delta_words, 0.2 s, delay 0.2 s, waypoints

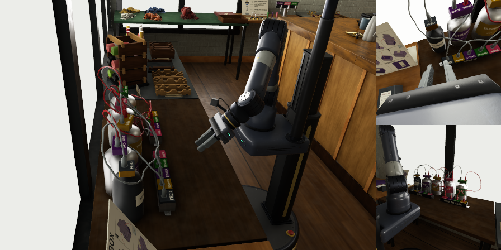R 79 595 915, -70 70 -12, -18 -1 98, 28. Base. Camera 891, 3 49 87, 100 -6 0

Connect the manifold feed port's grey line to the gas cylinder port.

R right 41 up 4 away 7 tipaway 0 B500500500
